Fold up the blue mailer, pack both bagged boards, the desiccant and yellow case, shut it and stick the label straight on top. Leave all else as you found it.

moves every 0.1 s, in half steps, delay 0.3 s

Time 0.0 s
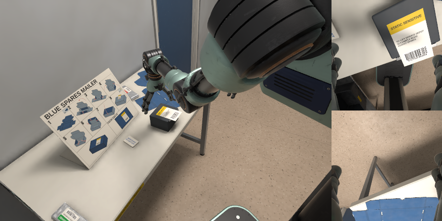C540 R575632443500600500417500444126t500425646i512574647m488574647e616600379 L477645437500600500583500556126t500575645i512426647m488426647e510579365

R501498498 L501498498
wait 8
Rt500501500i500499500m500499500 Lt500499500i500501500m500501500
R498498499503508503500t500509500i500491500m500491500 L495496496500508500500t500491500i500509500m500509500
R494498498505516504500t500512500i500488500m500488500 L491492495500516500500t500488500i500512500m500512500
R494498498505518504500t500511499i500489499m500489499 L489492494500518500500t500489500i500511500m500511500
R494496500504520506500t500508499i500490499m500490499 L487492494501520498500t500495500i500499500m500499500
R491496501503528505500t500506500i500489500m500489500 L484490492499526497500t500496502i500504501m500504501
R487496502499534504500t500506500i500488500m500488500 L480486491498534499500t500503500i500503500m500503500
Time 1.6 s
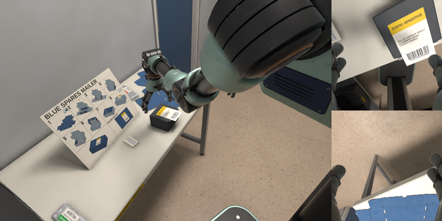C540 R574632443498600503412499452107t500437646i512561647m488561647e615600378 L475644437500600500588500548108t500563646i512438647m488438647e509579365

R484496503497536503500t500506500i500488499m500488499 L475486492500536500500t500500499i500503499m500503499
R486496504497536503500t500507500i500495500m500495500 L475488492501536498500t500498498i500502499m500502499
R488496504497536503500t500508500i500495499m500495499 L478486490499538497500t500498500i500501500m500501500
R489496502495536503500t500509499 L478486490498536499500t500487501i500510501m500510501
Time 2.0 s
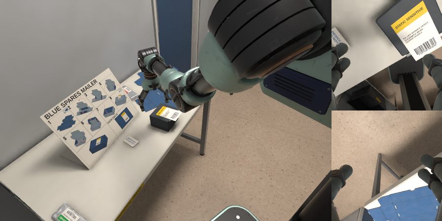C540 R572631444496600504404497471088t500444646i512549647m488549647e614600378 L471642435501600499596500529105t500563647i512440647m488440647e506578365

R487496502494536504500t500499500i500495499m500495499 L477486492498536499500t500499500i500501500m500501500
R486496504496536505500t500507500i500490499m500490499 L477488492499536497500t500495500i500505500m500505500
R488496504496538505500t500503499i500501500m500501500 L478488490499536497500t500505499i500496499m500496499
R487494502496538505500t500508500i500497500m500497500 L476486490501536498500
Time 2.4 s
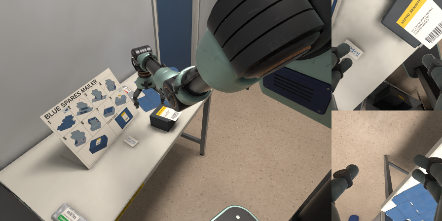C540 R568631445494600501400494503073t500453645i512543645m488543645e612599381 L465640434502600497600498498091t500555646i512446647m488446647e502577365

R486494504494536504500t500500499i500505500m500505500 L478486490501536498500
R486496504492536504500 L477486492498538499500
R488496504492538504500 L475488492498538499500i500499500m500499500
R488496504492536504500 L477488492498536499500
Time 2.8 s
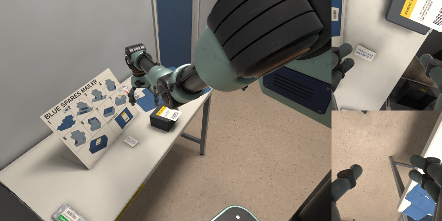C540 R565630446490600500405491531064t500458645i512540645m488540645e610599383 L460637432503600497595497470099t500559646i512443646m488443646e498575365

R488496504492536504500 L478486490499536497500
R489496502492538504500 L478484490501536498500
R487496502492536504500 L478486490500536500500
R486494504492536504500 L478488490498536499500
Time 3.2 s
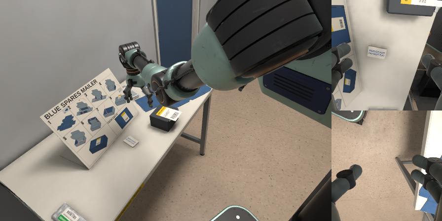C540 R562630448488599497418491557070t500456644i512543645m488543645e610599386 L454635431502600494583495444100t500559645i512442646m488442646e494572366

R488494504491538501500 L477486492499538497500
R488496504489538501500 L477486492499538497500
R486496504491536501500 L478488490498536499500
R486496504493536502500 L478486490500536500500
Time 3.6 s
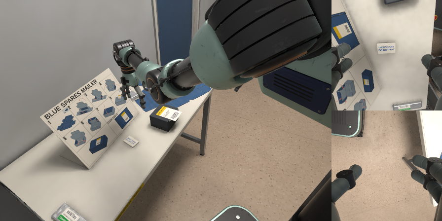C540 R559629449485599495435494576070t500456644i512543645m488543645e609598389 L450633430502600493567494426100t500559645i512442646m488442646e490570366

R487496502491536501500 L478486490501536498500
R489496502489536501500 L478486490499536497500
R488496504489534501500 L478486490498536499500
R488496504491532501500 L479488493500534500500
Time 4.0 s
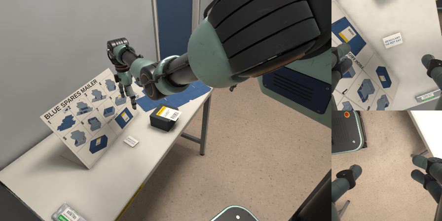C540 R555628450482598492462500593070t500456644i512543645m488543645e607598391 L444630428501600493540493408100t500559645i512442646m488442646e487568366

R493498502496520501500 L489492494500520500500
R498498499498508499500
hold
L503498497500500500500
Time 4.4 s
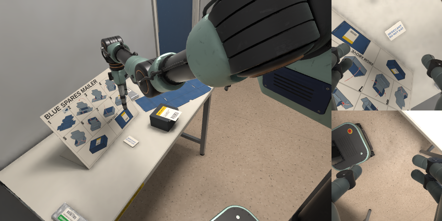C540 R553628451480597490483506598070t500456644i512543645m488543645e606597394 L439628427500600492519492402100t500559645i512442646m488442646e485566366

hold
hold
hold
R503496497 L503496497
L504494495
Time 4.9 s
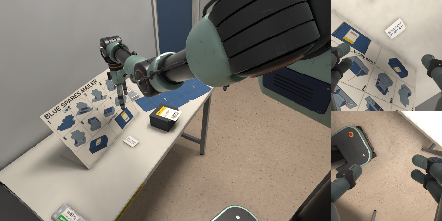C540 R553628451480597490484507599070t500456644i512543645m488543645e606597394 L439628427500600492517492402100t500559645i512442646m488442646e485566366

hold
hold
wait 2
B502497501
B505491504
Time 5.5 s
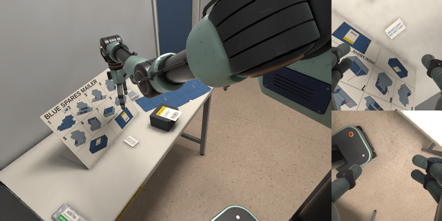C540 R553628451480597490484507599070t500456644i512543645m488543645e606597394 L439628427500600492517492402100t500559645i512442646m488442646e485566366

B509484507
B513478510
B516473513
B519468515
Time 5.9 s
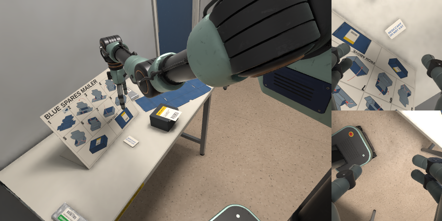C540 R553627455480598490483506598070t500456644i512543645m488543645e607597398 L440628429500600492519492402100t500559645i512442646m488442646e486566369

B523462518
B525458520
B528453522
B530450523
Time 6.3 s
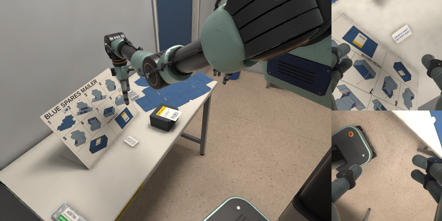C540 R555628470481598489478507597070t500456644i512543645m488543645e611597413 L443628438500600492524492403100t500559645i512442646m488442646e491566379

B533446525
B534443526
B535441528
B536441528
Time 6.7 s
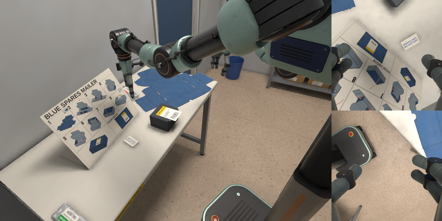C540 R555628491482598488471507595070t500456644i512543645m488543645e615597439 L446628452501600492531492405100t500559645i512442646m488442646e499566396

B538439529
B537439528
B536440528
B535441528
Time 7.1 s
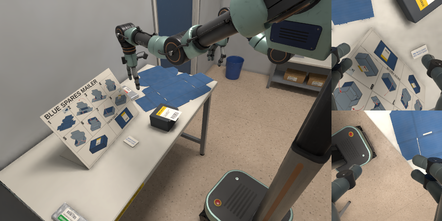C540 R554628517483598486462507592070t500456644i512543645m488543645e618597469 L449628468502600492539492408100t500559645i512442646m488442646e506566416

B536442528
B533446526
B531448524
B529452522
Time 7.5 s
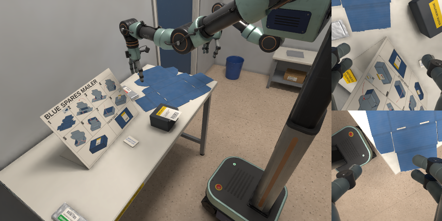C540 R552628539484597485456507589070t500456644i512543645m488543645e619597500 L450628482502600492546492411100t500559645i512442646m488442646e512566437

B527456521
B524459519
B520465516
B518470514
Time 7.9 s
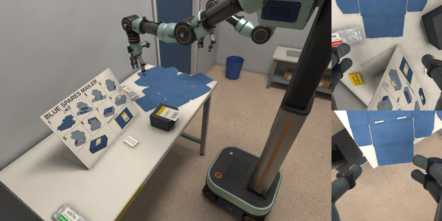C540 R547628562485597483449507586070t500456644i512543645m488543645e617597525 L450628497503600492553492415100t500559645i512442646m488442646e515566455

B514477511
B510482508
B507488506
B503494503
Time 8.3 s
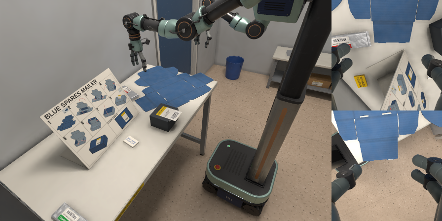C540 R544628573486597483445507584070t500456644i512543645m488543645e615597540 L450628505503600492556492417100t500559645i512442646m488442646e516566466

hold
hold
hold
hold
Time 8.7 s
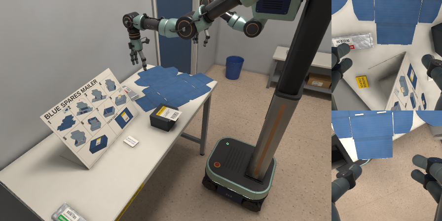C540 R543628575486597483445507583070t500456644i512543645m488543645e615597544 L450628506503600492556492418100t500559645i512442646m488442646e516566469

hold
hold
hold
hold
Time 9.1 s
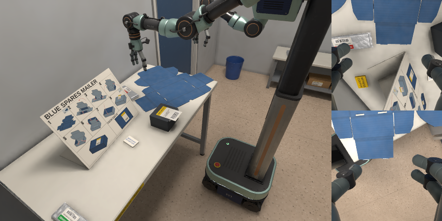C540 R543628574486598483445507583070t500456644i512543645m488543645e615597544 L449628506503600492556492418100t500559645i512442646m488442646e516566469

hold
hold
R503502499 L503502499
R502514501e497514503 L503512499e497508503
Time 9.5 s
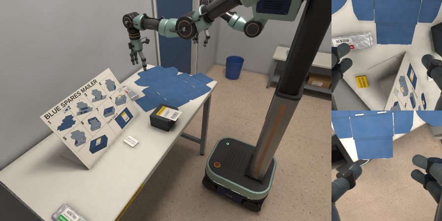C540 R543628574486598483445507583070t500456644i512543645m488543645e615597544 L450628506503600492556492418100t500559645i512442646m488442646e516566469

R502526501e497528503 L503524499e497524501
R501536498e497538503 L503536499e497534501
R501544498e497540501 L503544499e497534503
R503550499e500542500 L503548499e497534503
